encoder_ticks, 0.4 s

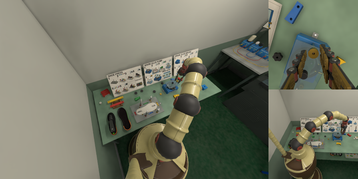R joints 38 54 18 52 -1 55 -164, 648 -480 149, -1 -2 -100, -79 -61 2, 33. Torso joints 385. Base. Camera 50 172 1014, 54 -10 -84, -18 -98 0
2475,2661,2252,2640,2033,2678,180,33,385,0,0,2048

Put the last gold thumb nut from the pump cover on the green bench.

2476,2662,2253,2638,2035,2679,670,33,385,0,0,2048
